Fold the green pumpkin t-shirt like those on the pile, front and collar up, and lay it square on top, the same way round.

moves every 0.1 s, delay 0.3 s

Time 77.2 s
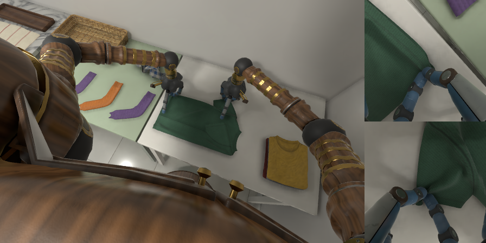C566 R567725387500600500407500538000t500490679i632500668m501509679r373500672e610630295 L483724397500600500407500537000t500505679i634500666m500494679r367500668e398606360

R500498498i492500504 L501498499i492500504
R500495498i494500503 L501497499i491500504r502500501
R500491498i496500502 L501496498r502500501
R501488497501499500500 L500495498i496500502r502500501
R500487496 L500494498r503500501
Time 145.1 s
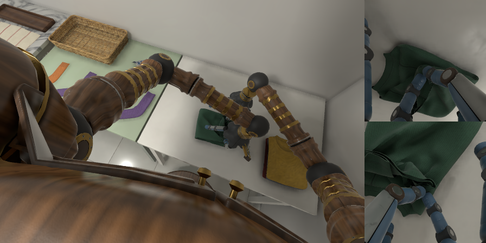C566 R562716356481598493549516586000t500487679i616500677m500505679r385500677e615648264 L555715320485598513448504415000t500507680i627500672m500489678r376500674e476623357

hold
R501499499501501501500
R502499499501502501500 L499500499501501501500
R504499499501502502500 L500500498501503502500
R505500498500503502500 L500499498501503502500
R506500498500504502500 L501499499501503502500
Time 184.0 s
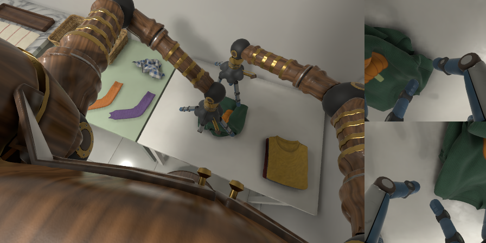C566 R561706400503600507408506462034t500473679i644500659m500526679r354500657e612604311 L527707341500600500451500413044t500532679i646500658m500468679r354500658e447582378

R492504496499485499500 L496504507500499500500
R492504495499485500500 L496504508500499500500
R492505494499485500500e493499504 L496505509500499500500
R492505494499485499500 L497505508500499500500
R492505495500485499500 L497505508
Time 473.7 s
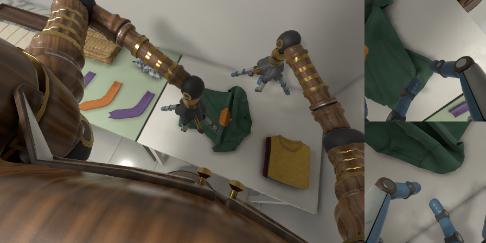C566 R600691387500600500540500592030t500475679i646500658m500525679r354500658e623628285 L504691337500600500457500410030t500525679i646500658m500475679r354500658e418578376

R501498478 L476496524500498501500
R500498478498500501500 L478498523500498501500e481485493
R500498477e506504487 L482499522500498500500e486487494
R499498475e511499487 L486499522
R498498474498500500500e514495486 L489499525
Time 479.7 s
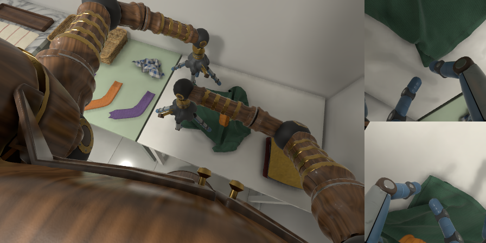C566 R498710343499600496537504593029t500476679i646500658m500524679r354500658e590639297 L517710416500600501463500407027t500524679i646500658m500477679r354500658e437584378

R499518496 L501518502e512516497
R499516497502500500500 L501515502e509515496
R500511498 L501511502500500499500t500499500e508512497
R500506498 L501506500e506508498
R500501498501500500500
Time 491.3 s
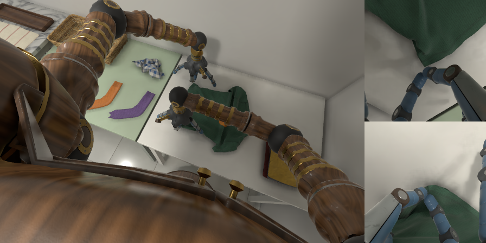C566 R494718343500600500537500593000t500492680i628500672m500510679r376500674e586642295 L516717420500600500463500407000t500507677i631500668m500491679r368500668e439590376

L502500496t500519500i510500492r490500492
L502500496t500510500m500489500
L502500495
L501500496m499500500
L501500497t500499500m500501500e505501500
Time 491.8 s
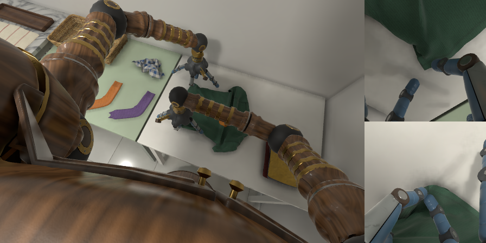C566 R494718343500600500537500593000t500492680i628500672m500510679r376500674e586642295 L517718418500600500463500407043t500531678i645500659m500469679r356500658e439590376

L501501497e503500499
L501501497
L501502497
L501504497t500499501m500501500
L501506497
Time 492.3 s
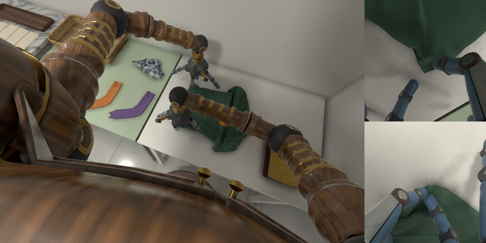C566 R494718343500600500537500593000t500492680i628500672m500510679r376500674e586642295 L517719416500600500463500407044t500532678i646500657m500468679r355500658e440590376

L500506497t500499500
L500506498
hold
L501500498
hold
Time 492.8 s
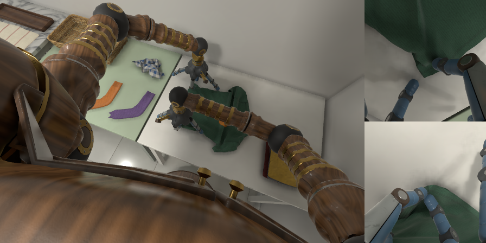C566 R494718343500600500537500593000t500492680i628500672m500510679r376500674e586642295 L517722416500600500463500407042t500531679i646500657m500469679r355500658e440592376

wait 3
L501500499
L501501499
L500502499
L500502499
L500502498
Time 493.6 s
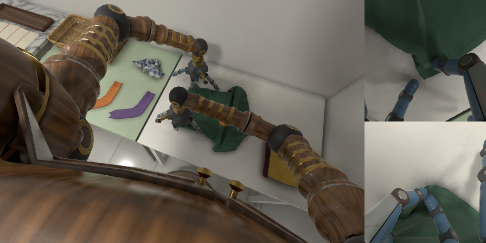C566 R494718343500600500537500593000t500492680i628500672m500510679r376500674e586642295 L517723416500600500463500407042t500531679i646500657m500469679r355500658e441593376

L501502498
hold
L500500499t500498500m500503500
Lt500496501m500505500
Lm500505500
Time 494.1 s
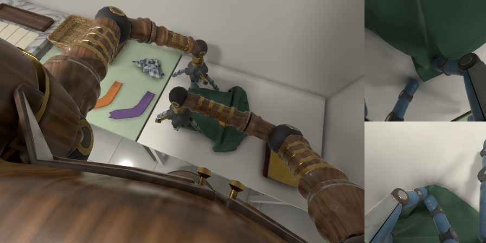C566 R494718343500600500537500593000t500492680i628500672m500510679r376500674e586642295 L517725416500600500463500407042t500530678i646500657m500469679r355500658e441595375

Lt500496501m500506500
Lt500495500m500506500
Lt500495500m500506500
L501501498t500495500m500506500
L501501498t500495500m500506499
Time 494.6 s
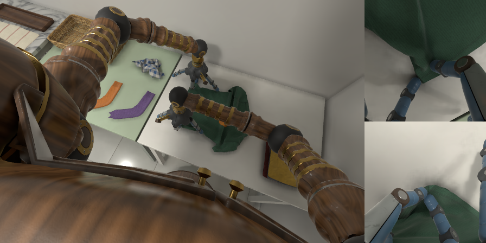C566 R494718343500600500537500593000t500492680i628500672m500510679r376500674e586642295 L517724416500600500463499407030t500525679i646500657m500475679r355500658e441595375

Lt500495500m500506499
L500501499t500496500m500506499
L500502499t500496500m500505500
Lt500496500m500505500
Lt500497501m500505500
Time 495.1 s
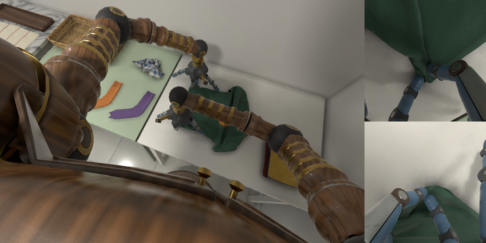C566 R494718343500600500537500593000t500492680i628500672m500510679r376500674e586642295 L517725416499600500463499407014t500517678i646500657m500483679r355500658e442595375

L500501499t500497501m500505500
Lt500502501m500506500
Lm500508501
Lm500509500
Lt500493497i499500501m500510495r500500501
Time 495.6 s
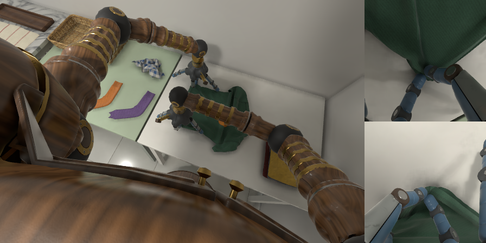C566 R494718344500600500537500593000t500492680i628500672m500510679r376500674e586642296 L517724416500600500463500407002t500511679i646500657m500489680r355500658e442595375

L500503497t500482491i495500505m500520484r504500503
L500502497500501500500t500474484i493500506m500532472r508500506
Lt500474483i492500507m500536469r508500506
L500502498500500500500i491500507r508500506
Li493500505r508500506
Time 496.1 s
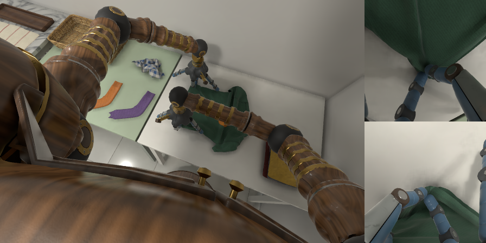C566 R494718344500600500537500593000t500492680i628500672m500510679r376500674e586642296 L518724416500600500463500407000t500512680i645500659m500493681r355500658e441595375

Li494500504r508500505
L500502498i496500503r508500505
Li495500503r508500505
Lr507500504
Li498500501r508500504
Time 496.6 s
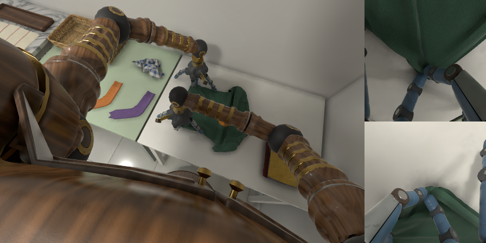C566 R494718343500600500537500593000t500492680i628500672m500510679r376500674e586642296 L518724416500600500463500407000t500510678i631500669m500491681r368500668e441595375

Li497500501r507500504
Li497500502r506500503
Li496500502r505500503
Li496500502
Rm500465474 Li498500501
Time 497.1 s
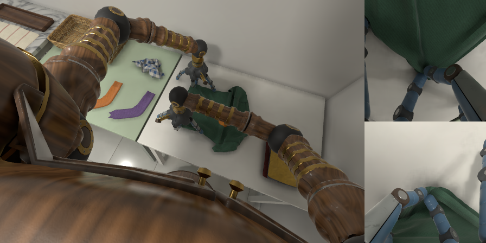C566 R494718343500600500537500593000t500492680i628500672m500510679r376500674e586642296 L518724416500600500463500407000t500510678i625500673m500491681r381500675e441595375

Li497500501
hold
hold
Li497500501
Li496500501
Li497500501
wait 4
L499497500
L498494502
L497489504
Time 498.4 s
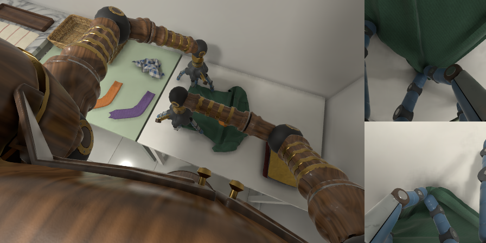C566 R494718343500600500537500593000t500492680i628500672m500510679r376500674e586642296 L518724416500600500463500407000t500510678i615500677m500491681r385500677e441595375

L496486504
L496486504
L497489503
L499494501
hold
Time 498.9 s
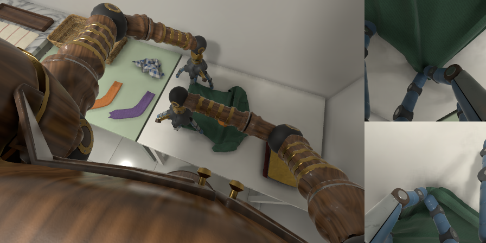C566 R494718343500600500537500593000t500492680i628500672m500510679r376500674e586642295 L516720418500600500463500407000t500510678i615500677m500491681r385500677e439592376

hold
hold
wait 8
R501491499 L500490499
R500483499 L500482499e500490503
R500478499501500501500 L500477499500500501500e501485504
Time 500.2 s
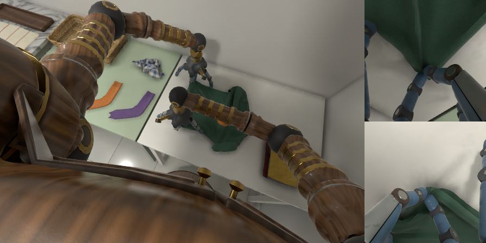C566 R494718343500600500537500593000t500492680i628500672m500510679r376500674e586642295 L515718419500600500463500407000t500510678i615500677m500491681r385500677e438591376

R500476499 L500475498500500502500
R499474499500501502500 L500473499501500502500
R498473499500501502500e503492506 L500472500501500502500
R497472500501500502500 L499472499
R496472501 L499471500500499502500
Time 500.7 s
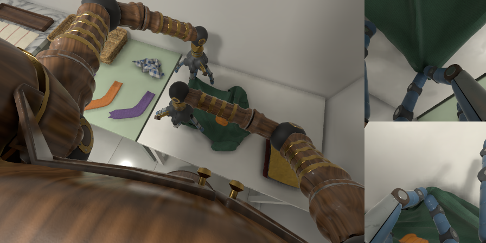C566 R494707344499600501537499593000t500492680i628500672m500510679r376500674e588641296 L515708419498600501463500407000t500510678i615500677m500491681r385500677e436584377

R495474501500500502500 L499473500e503483503
R495476501500500502500 L499475500501500502500
R494479501501500502500 L498478500501500503500
R492482502501500502500e497492508 L496481501
R490485503501500502500e495491509 L494484502500500502500
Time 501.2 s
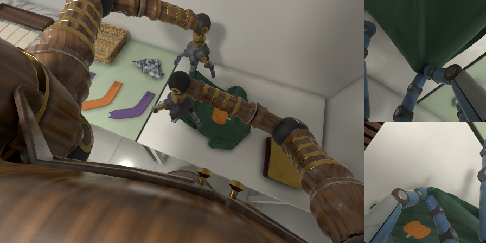C566 R491693344495600502537500593000t500492680i628500672m500510679r376500674e589637300 L514693419496600502463500407000t500510678i615500677m500491681r385500677e434574379

R487486504 L491486503501500502500
R486489504500500502500 L489489504501500502500
R487493504501500502500 L489493504
R488499503 L490498502500500502500
R489504503501500501500 L491504502
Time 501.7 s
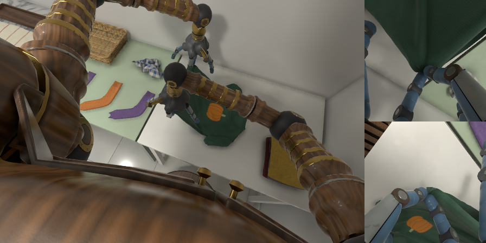C566 R485684347492600503537500593000t500492680i628500672m500510679r376500674e586634304 L511684421492600504463500407000t500510678i615500677m500491681r385500677e432567379

R490510503501500502500 L492510502501500501500
R491515503 L492515502501500501500
R491520502e494503499 L492519502e505513500
R492523502501500501500e494504498 L492522502501500501500e506514500
R493525502e495506495 L493525501e506518499
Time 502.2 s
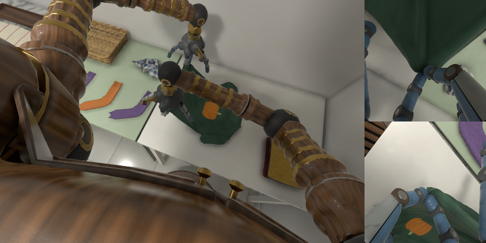C566 R479687349490599504537500593000t500492680i628500672m500510679r376500674e581634305 L505687423489599504463500407000t500510678i615500677m500491681r385500677e430567379

R494525501501500502500e495507495 L494525501501500501500e506520499
R495524501 L494524501e507519499
R495523500 L495523501e508519499
R495521500 L496520501
R497518500 L496518500
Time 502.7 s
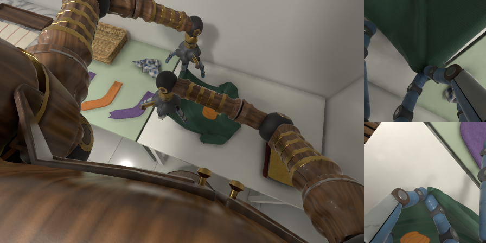C566 R475700351488599505537500593000t500492680i628500672m500510679r376500674e577637304 L501700425488599504463500407000t500510678i615500677m500491681r385500677e431574378

R499510499 L498510499
R500503499
R501499499
hold
hold
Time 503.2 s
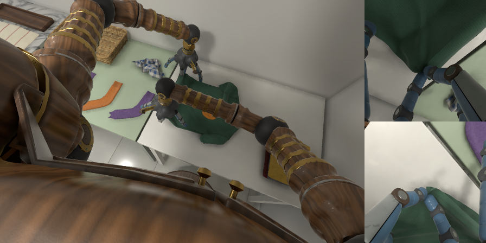C566 R473710352488599505537500593000t500492680i628500672m500510679r376500674e575640302 L499710426488599505463500407000t500510678i615500677m500491681r385500677e433582377

L500499499
hold
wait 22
R499504499 L499503499500500501500
R497509500 L497507500
R496512501500500501500 L495510500
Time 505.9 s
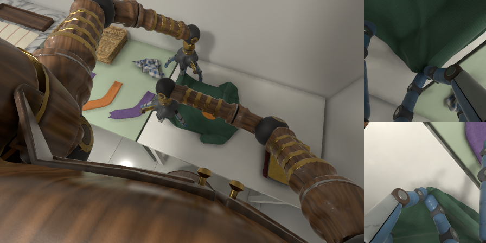C566 R473709352488599505537500593000t500492680i628500672m500511679r376500674e575640302 L499710426488599505463500407000t500510678i615500677m500491681r385500677e433582377

R496513501 L494511501
R496513500 L495511500501501500500
R497510500 L497509499
R499505500 Le505504500
L500500500
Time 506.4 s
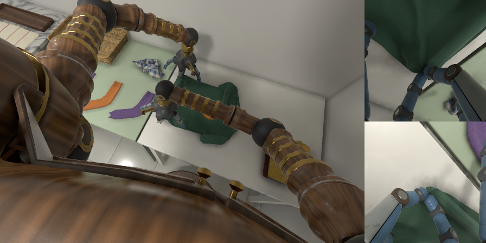C566 R471715353487599505537500593000t500492680i628500672m500511679r376500674e572641301 L497714426487599505463499407000t500510678i615500677m500491681r385500677e433585377

hold
hold
hold
hold
R500499497r497500498 L501498499m500538470
R499499496t500517487i505500496m500474481r492500495 L502498500499499500500t500485489i507500497m500528479r493500496
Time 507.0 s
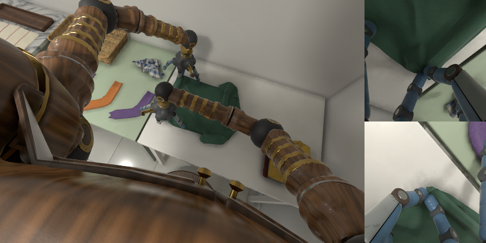C566 R470718353487599505537500593000t500492680i628500672m500511679r376500674e571642300 L496717427487599505463500407000t500510678i615500677m500491681r385500677e433586377

R499499495t500496497m500496493r482500487 L502498501t500501496i520500489m500505491r483500491
R499499495t500484500i514500490m500513499r484500489e500497503 L502499502500500500500t500515500m500485498r477500486
R499499495t500482501m500517501r491500493e500497503 L502499502t500517502i519500487m500482499r480500487
R500499496t500485501m500518503r495500496 L502498502t500515503i514500489m500481503r485500488
R500499496t500495500m500508502r493500493 L502498502t500505501i510500492m500491502
R500499496i505500496 L502499501m500498501
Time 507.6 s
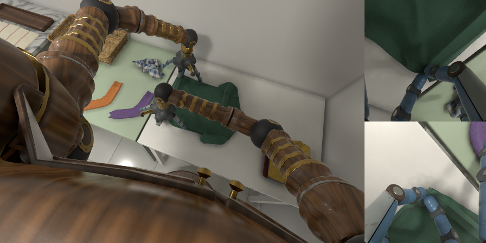C566 R469718352487599505537500593005t500486677i630500671m500511675r363500666e571642300 L496717428487599504463499407004t500514676i631500669m500490676r369500669e434587377

R500499497i505500496r496500496 L501499500t500499500
Ri505500496m500499500r497500497
Ri504500496r497500497
hold
R500497499t500497500i503500497m500503500r497500497 L501498499t500502500m500497500
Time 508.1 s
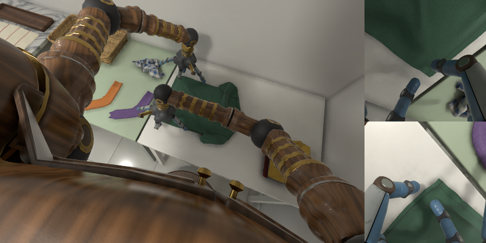C566 R469718350487599505537500593035t500473679i642500661m500527679r359500662e571642300 L497716429487599505463499407034t500527679i646500658m500473679r354500657e435587377

R500488498i503500497r497500497 L501493499t500503500
R500479498r497500497 L501487499
R500475498 L500481500
R500476498500500499500i503500497r495500496 L500478500e498487502
R501480498 L500477499e498485502
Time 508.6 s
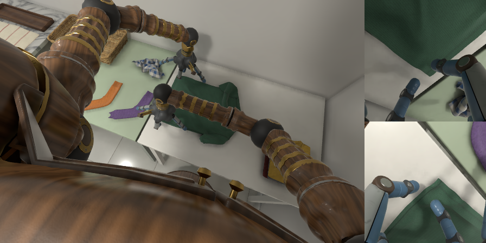C566 R469717350487599505537500593037t500472679i642500661m500528679r361500664e572642300 L497716429487599505463499407036t500528679i646500658m500472679r354500657e435587377

R502483498i503500497r494500495 L499476499500500500500e496487502
R506486497499500499500i503500497r495500496 L497475499500498498500e490488501
R510487496498500498500i503500497r495500496 L494475499499496496500
R516487494i503500497e511494502 L491476496498496496500
R521488492498500499500i503500497 L487477494498496496500
